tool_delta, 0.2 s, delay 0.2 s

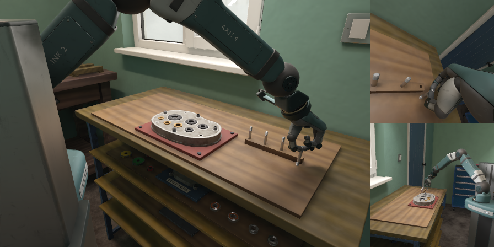R 318 333 552, 0 100 0, 98 0 18, 0, tips 17 35 106, 19 54 108, 6 43 69. Base. Camera 385, 0 41 91, 100 -1 0

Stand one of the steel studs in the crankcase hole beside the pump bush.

R500501492500500500501t500503499i500497498m500500495 B500500500
